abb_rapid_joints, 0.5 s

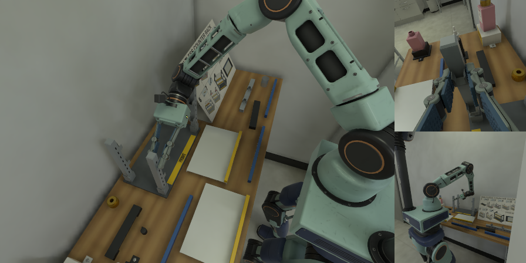R joints 30 56 29 95 41 65 44, 502 169 999, -17 89 -43, 98 18 -1, 21. Torso joints 417. Base. Camera 216 395 1564, 33 -53 -79, -87 -50 -3
MoveAbsJ [29.6,55.6,28.9,95.1,40.9,65.4,44.3], vmax, fine, tool0;
g_MoveTo 21.4;
Set_torso [417.2];
Set_base [0.0,0.0,0.0];

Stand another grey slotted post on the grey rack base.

MoveAbsJ [29.5,55.9,28.8,95.0,41.0,65.3,44.1], vmax, fine, tool0;
g_MoveTo 0.0;
Set_base [-0.2,0.1,0.0];
